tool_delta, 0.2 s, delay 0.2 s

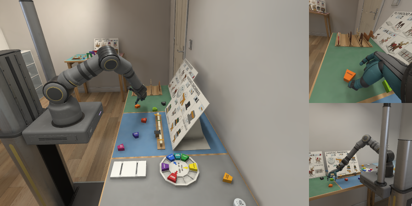R -121 549 1060, -43 85 30, 58 1 82, 38, tips 13 5 105, 13 74 105, 5 37 62. Base. Camera 1386, -1 47 88, 100 2 0

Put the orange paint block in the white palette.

R498500512500499499496t500502500i500495500m500500500 B500500500
